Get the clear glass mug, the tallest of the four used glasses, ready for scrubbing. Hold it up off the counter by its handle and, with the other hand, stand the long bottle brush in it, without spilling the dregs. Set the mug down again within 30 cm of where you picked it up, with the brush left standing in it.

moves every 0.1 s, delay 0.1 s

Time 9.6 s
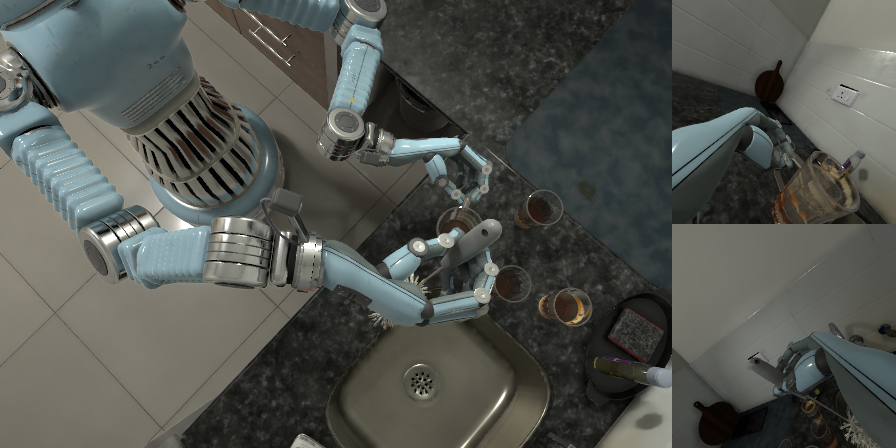C580 R534623268572520567568497427014t516573627i526604628m507603627r489603622l472598606e419665276 L551695298540538417410500457003t515421625i524405627m506399627r489409621l472403606e504704389

R523472522511499488500
R524479523512499488500
R523489520511500490500
R519497517508500492500
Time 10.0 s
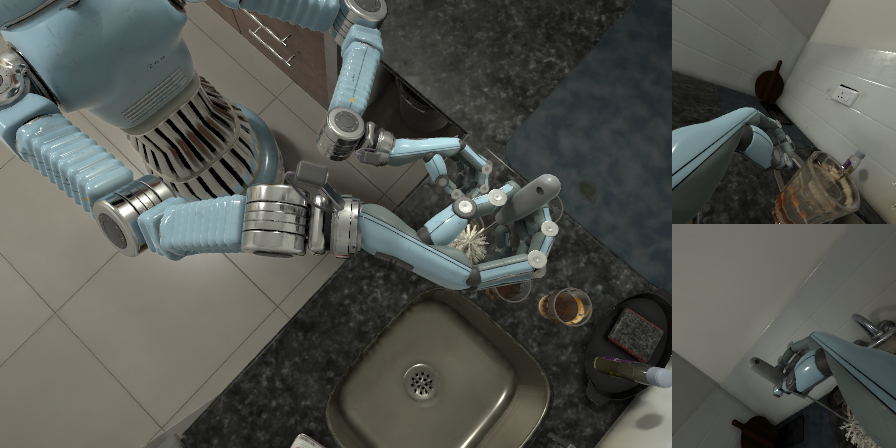C580 R544611278572495569569498428014t517573627i526604628m507603627r489603622l472598606e427661287 L551695298540538417410500457003t515421625i524405627m506399627r489409621l472403606e504704389

R512500512505500494500
R507501507503500497500
R503500503502500499500
hold
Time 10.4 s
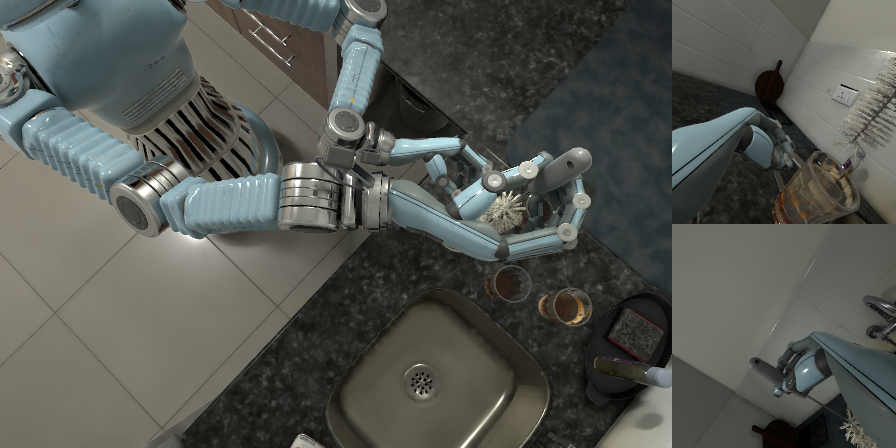C580 R549610282571485569570498428014t517573627i526604628m507603627r489603622l472598606e430662291 L552695298540538417410500457003t515421625i524405627m506399627r489409621l472403606e504704389

Rt502522491i497482495l501499500
hold
hold
hold
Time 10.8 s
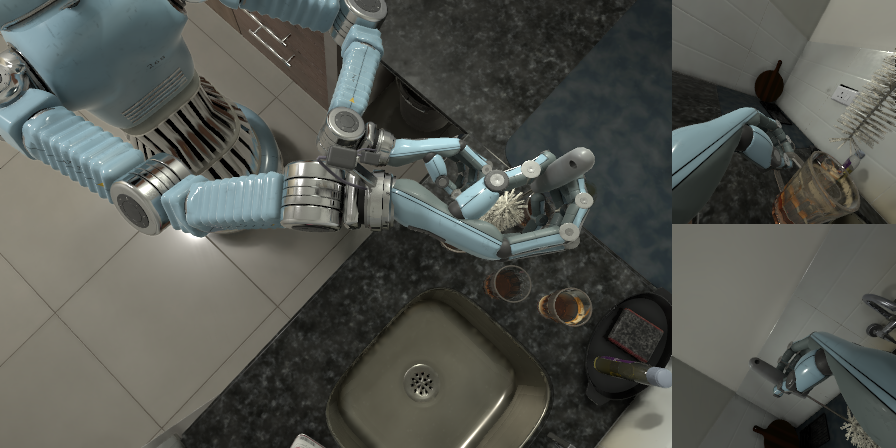C580 R550610282571485569570499428014t516573627i526604628m507603627r489603622l473598606e430662291 L551695298540538417410500457003t515421625i524405627m506399627r489409621l472403606e504704389

R498499500 Lt506486494i499511495m500511495r500496502
R498498501
hold
Li498510495r500498502
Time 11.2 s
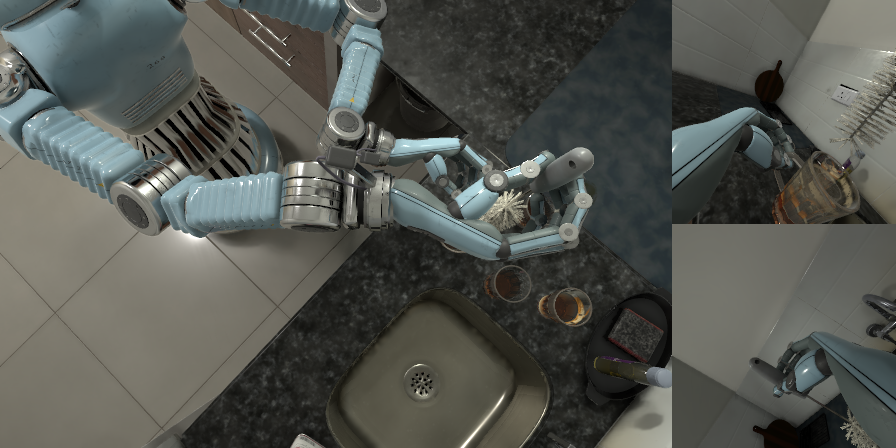C580 R549610282571485569570499428014t516573627i526604628m507603627r489603622l473598606e430662291 L551695298540538417410500457003t516421625i525405627m507399627r489408621l472403606e504704389

hold
hold
R496503500 L498499500498500502500
R492508499 L498501500496500504500
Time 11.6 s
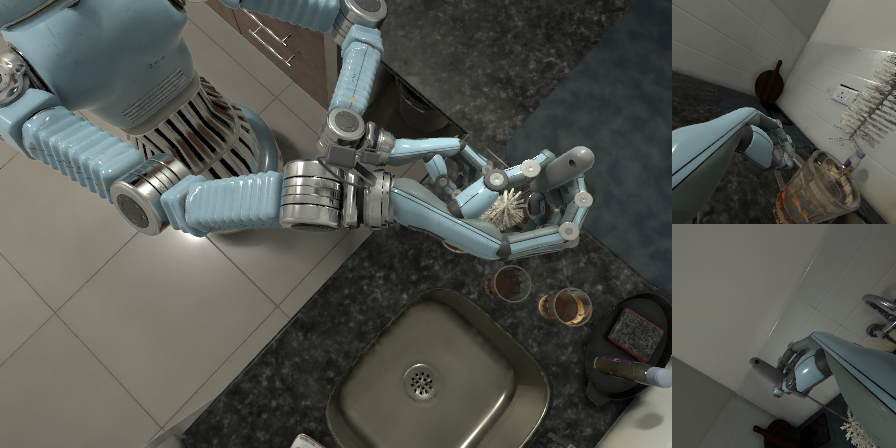C580 R549610283571485569570499428014t516573627i526604628m507603627r489603622l473598606e430663290 L551695298540538416410500457003t516421625i524405627m507399627r489409621l472403606e504704389

R488515498499500499500 L497502499495500507500e500500498
R487519499499500499500 L497502499495500508500
R491525499 L497501499496500507500
R496529500e492525491 L498502500497500505500
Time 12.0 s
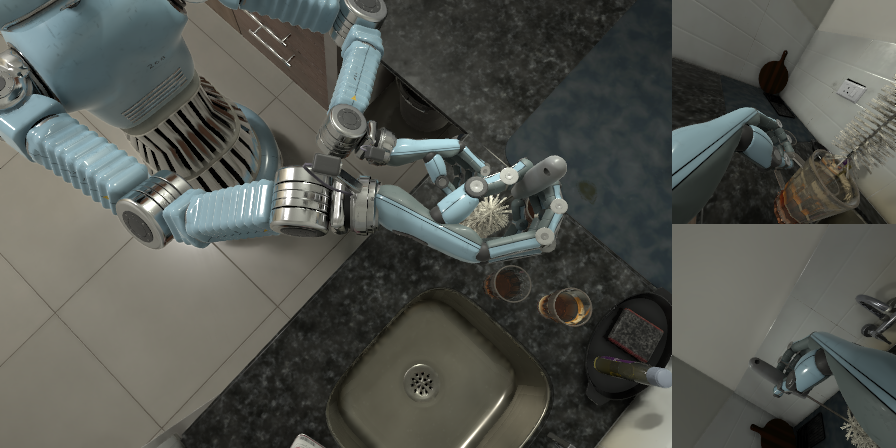C580 R545618282571485569569498428014t516573627i526604628m507603627r489603622l473598606e427675286 L551697298536537414410488458003t516422625i524405627m507400627r489409621l472403606e504705388

R499532501e491522490 Li498510495r500496502
R499531500e492522494
R499529500e494522498
R499526501e495520499
